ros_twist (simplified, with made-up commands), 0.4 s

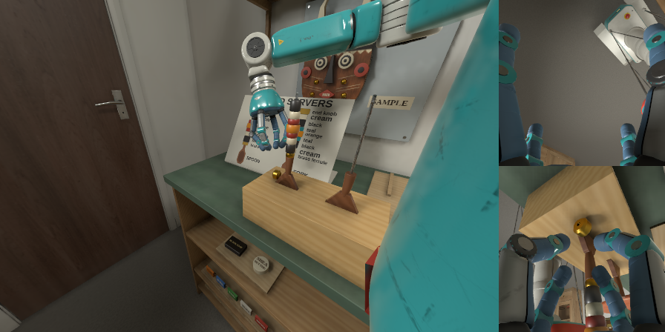R 356 -403 970, -36 15 -92, -92 -26 31, 34, tips 0 -24 123, 24 0 123, 0 24 123, -24 0 123. L 454 161 1274, 0 0 -100, 0 -100 0, 126, tips 0 73 123, 73 0 123, 0 -73 123, -73 0 123. Base. Head -49 26. Camera 137 -69 1102, 59 -68 -44, -75 -66 0

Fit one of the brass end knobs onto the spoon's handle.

right_twist: {linear: {x: -0.008, y: 0.004, z: -0.020}, angular: {x: 0.00, y: 0.00, z: 0.00}}
right_gripper: {position: 0.034}
right_thumb: {thumb_x: 0.000, thumb_y: 0.000, thumb_z: 0.000}
right_index: {index_x: 0.000, index_y: 0.000, index_z: 0.000}
right_middle: {middle_x: 0.000, middle_y: 0.000, middle_z: 0.000}
right_ring: {ring_x: 0.000, ring_y: 0.000, ring_z: 0.000}
left_twist: {linear: {x: 0.000, y: 0.000, z: 0.000}, angular: {x: 0.00, y: 0.00, z: 0.00}}
left_gripper: {position: 0.126}
left_thumb: {thumb_x: 0.000, thumb_y: 0.000, thumb_z: 0.000}
left_index: {index_x: 0.000, index_y: 0.000, index_z: 0.000}
left_middle: {middle_x: 0.000, middle_y: 0.000, middle_z: 0.000}
left_ring: {ring_x: 0.000, ring_y: 0.000, ring_z: 0.000}
cmd_vel: {linear: {x: 0.000, y: 0.000}, angular: {z: 0.000}}
head: {pan: 0.00, tilt: 0.00}
